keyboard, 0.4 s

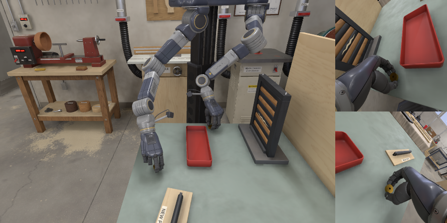R -59 559 602, 0 100 0, 30 0 -96, 23, tips 15 26 124, 24 63 125, 6 65 126, -10 43 56, -22 42 51. L 212 561 886, 0 100 0, -46 0 89, 22, tips 16 -25 124, 24 -63 125, 6 -61 125, -10 -42 56, -22 -42 51. Base. Camera 578, -1 47 88, 100 3 0

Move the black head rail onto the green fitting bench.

R> d10 r45 w3 q2 z22 thumb 0 -8 0 index 0 13 0 middle 0 11 -1 ring 0 -1 5 little 0 -1 3 L> d4 r48 w3 z12 thumb -1 3 0 index 0 -7 0 middle 0 -9 0 ring 0 1 6 little 1 2 4
